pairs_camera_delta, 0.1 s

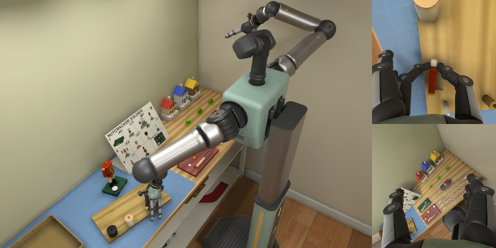R 311 -503 1745, -40 30 86, 91 10 39, 126, tips 0 -75 145, 23 74 147, 0 74 147, -23 74 147. L -198 436 1565, -29 85 44, -52 -53 67, 11, tips 0 14 145, 23 -86 142, 0 -14 146, -23 -87 141. Base. Camera 1366, -4 -77 -64

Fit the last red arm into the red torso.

R: position x=+0 y=+0 z=+0 | L: position x=-8 y=-27 z=-11 rotation rx=+2.4 ry=-4.6 rz=-2.5 grip=-11 thumb thumb_x=+0 thumb_y=-7 thumb_z=-3 index index_x=+0 index_y=+2 index_z=+2 middle middle_x=+0 middle_y=+12 middle_z=-5 ring ring_x=+0 ring_y=+1 ring_z=+1 | base forward=+0 left=+0 turn_left=+0.0
